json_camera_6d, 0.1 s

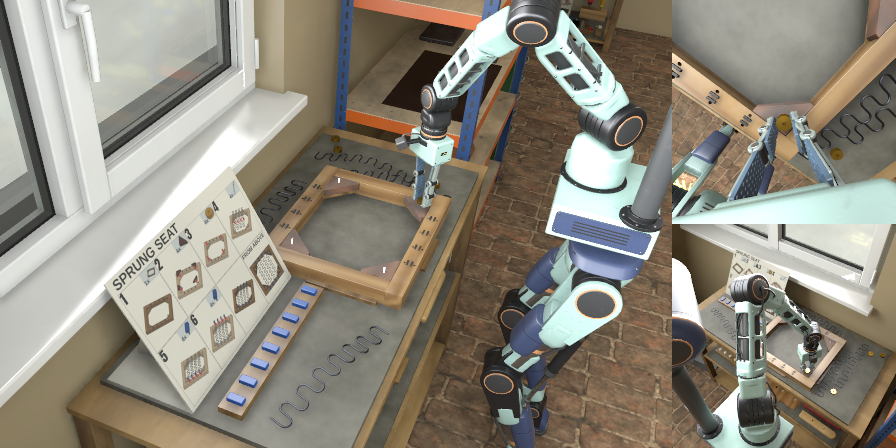R 223 -72 1750, -6 80 60, -54 -54 65, 24. Base. Camera 1070, 5 -80 -60
{"arm": {"position": [0.223, -0.072, 1.750], "rotation": [-0.841, 0.284, -0.460, -0.537, -0.536, 0.652], "gripper": 0.024}, "base": [0.000, 0.000, 0.000]}

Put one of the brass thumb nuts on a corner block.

{"arm": {"position": [0.223, -0.072, 1.749], "rotation": [-0.952, 0.135, -0.276, -0.301, -0.586, 0.752], "gripper": 0.019}, "base": [0.000, 0.000, 0.000]}
